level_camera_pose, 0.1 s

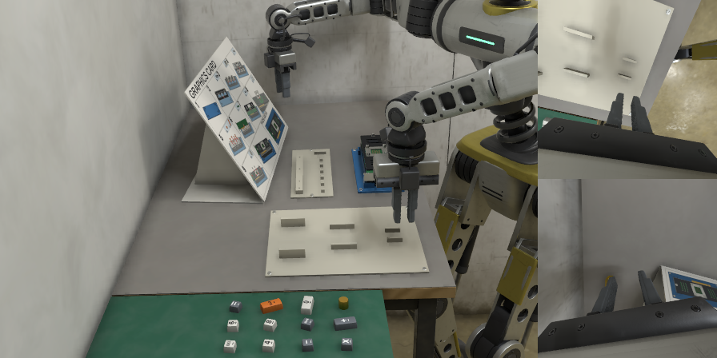R -2 638 1768, 1 100 0, 34 0 -94, 38. L 211 645 1063, -1 100 0, 100 1 0, 15. Base. Camera 722, -3 46 89, 100 7 0
R499659692501600500534500406038 L553661516499600500600501500015 B500500500

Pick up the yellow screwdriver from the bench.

R487662696500600500517500402038
